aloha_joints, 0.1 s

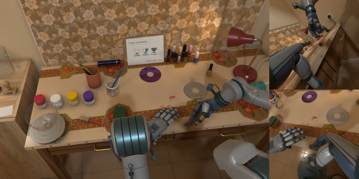R joints 132 51 61 112 109 74 -132, 436 -38 826, -53 55 -65, 79 3 -61, 34, tips 15 23 122, 23 72 123, 6 72 123, -9 31 78, -18 33 70. L joints 161 5 -4 143 -79 69 -5, 443 78 745, 38 -41 -83, -56 62 -56, 93, tips 15 37 105, 26 -136 97, 4 -150 97, -17 -141 93, -38 -121 81. Torso joints 543. Camera -84 227 1654, 65 -1 -76, -4 -100 -2
[2.811, 0.083, -0.078, 2.499, -1.377, 1.204, -0.090, 1.00, 0.015, 0.037, 0.105, 0.026, -0.136, 0.097, 0.004, -0.150, 0.097, -0.017, -0.141, 0.093, -0.038, -0.121, 0.081, 2.298, 0.892, 1.073, 1.962, 1.911, 1.284, -2.295, 0.37, 0.015, 0.023, 0.122, 0.023, 0.072, 0.123, 0.006, 0.072, 0.123, -0.009, 0.031, 0.078, -0.018, 0.033, 0.070, 0.543]

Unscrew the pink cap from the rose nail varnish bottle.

[2.810, 0.084, -0.078, 2.499, -1.377, 1.205, -0.090, 1.00, 0.014, 0.037, 0.105, 0.025, -0.137, 0.097, 0.004, -0.150, 0.097, -0.017, -0.141, 0.093, -0.038, -0.120, 0.081, 2.318, 0.866, 1.074, 1.965, 1.852, 1.274, -2.371, 0.37, 0.015, 0.023, 0.122, 0.023, 0.072, 0.123, 0.006, 0.072, 0.123, -0.009, 0.031, 0.078, -0.018, 0.033, 0.071, 0.543]
